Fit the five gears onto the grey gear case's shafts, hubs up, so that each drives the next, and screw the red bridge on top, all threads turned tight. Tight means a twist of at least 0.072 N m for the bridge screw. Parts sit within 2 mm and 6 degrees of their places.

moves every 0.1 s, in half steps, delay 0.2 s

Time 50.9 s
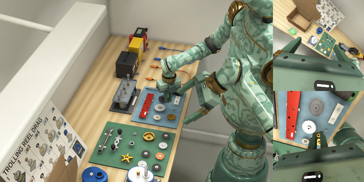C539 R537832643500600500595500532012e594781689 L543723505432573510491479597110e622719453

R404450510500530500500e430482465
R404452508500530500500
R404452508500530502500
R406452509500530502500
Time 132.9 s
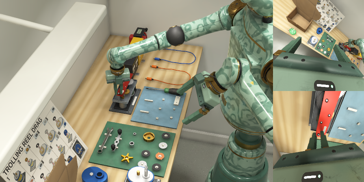C539 R481822643500600499591500541014e549753664 L543723505432573510491479597110e622719453

R500500502498396502500
R502500502498396502500
R502500500500396502500
R500500500500396502500
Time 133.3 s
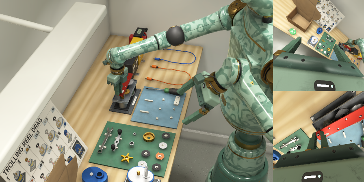C539 R481822644500600499535500594014e550753664 L543723505433573510491479597110e622719453

R500498500500402500500
R500498500500440500500
hold
hold
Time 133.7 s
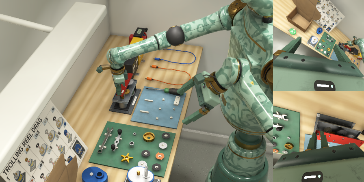C539 R481822643501600500470500595014e549753664 L543723505433573510491479597110e622719453

R500500500500500500486
hold
hold
hold
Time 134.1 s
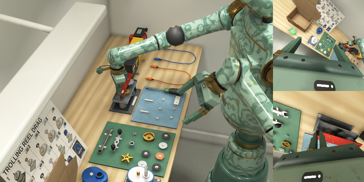C539 R481822643501600500469500595008e549753664 L543723505432573510491479597110e622719453

R500500502500508500500
R500500502500544500500
R500500502500584500500
R500500502500602500500e499498506
R500500502500604500500
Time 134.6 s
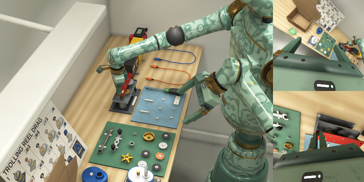C539 R481822643501600500483500599008e549753664 L543723505432573510491479597110e622719453

R500500502502604498500
R500500502502606498500
R500500502502604500500
R500500504500604500500
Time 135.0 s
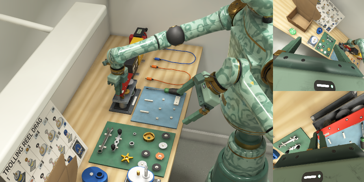C539 R481822643500600500558500581008e549753664 L543723505432573510491479597110e622719453

R500500504500604498500
R500500504502604498500
R500500504502606498500
R502500504500602498500
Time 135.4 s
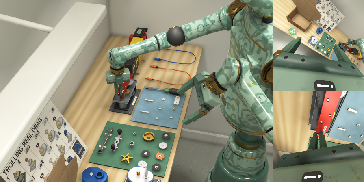C539 R481822643500600499600500504008e550754664 L543723505432573510491479597110e622719453

R502500504500602498500e498498504
R502500504502604498500
R502500504502606498500
R502500504500606498500
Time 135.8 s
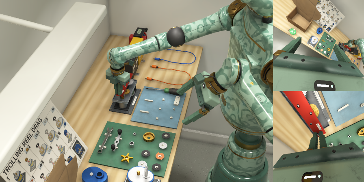C539 R481822643499600500573500432008e550754664 L543723505433573510491479597110e622719453

R502500504500604498500
R502500504500604498500
R502500502500604498500
R502500502500604498500
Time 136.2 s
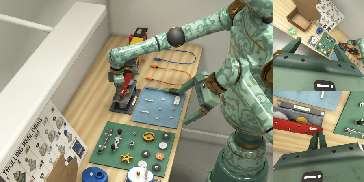C539 R481822643499600500501500400008e550755663 L543723505433573510491479597110e622719453

R502500502500602498500
R502500502500604498500
R502500502500604498500e500498504
R502500502502606498500
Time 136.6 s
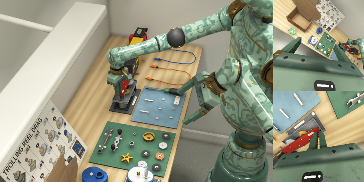C539 R481822643500600500436500423008e550755663 L543723505433573510491479597110e622719453

R502500502502604498500
R502500502500598500500
R502500500500562500500
hold
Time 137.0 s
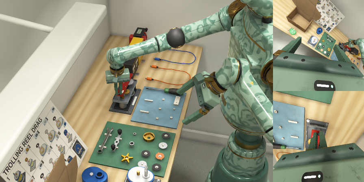C539 R481822643500600500400500492008e550755662 L543723505433573510491479597110e622719453

R502500500
R502500500500500500500
hold
R502500500500500500510
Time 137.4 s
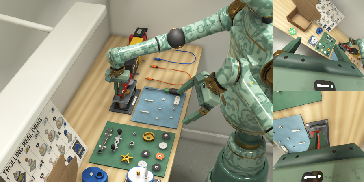C539 R481822644500600500402500519008e550755663 L543723505433573510491479597110e622719453

R502500500500500500506
hold
hold
hold
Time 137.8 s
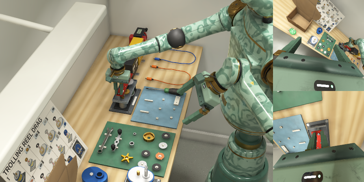C539 R482822643500600500402500519014e551756663 L543723505432573510491479597110e622719453

hold
R502480502500498500500
R506462503500490500500
R521462506500466500500
R539472510500440500500
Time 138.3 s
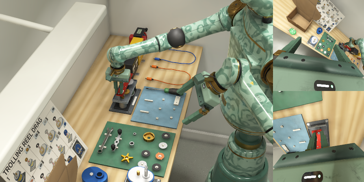C539 R482818644500600501401500516014e551756665 L543723505433573510491479597110e622719453

R548488513500426500500
R550504513498422500500
R552512513498420500500
R554512513500420500500
